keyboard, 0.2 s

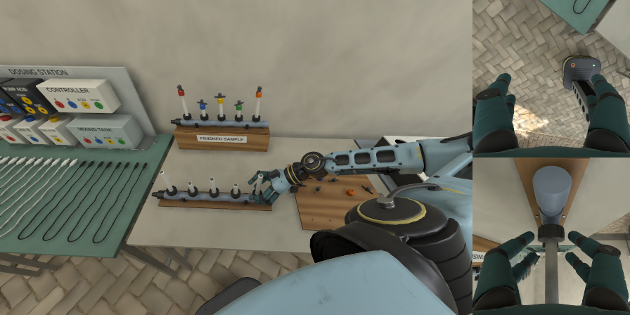R 68 507 307, -75 67 1, -1 0 -100, 47, tips 18 -32 131, 19 32 131, -19 30 131, -19 -30 131. L -463 320 -23, 0 100 0, 87 0 49, 112, tips 19 66 131, 19 -66 131, -19 -66 131, -19 66 131. Base. Head -29 47. Camera 1388, 0 73 68, 100 0 0

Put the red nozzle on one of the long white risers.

R> d12 r9 e1 x1 ring 0 -1 1
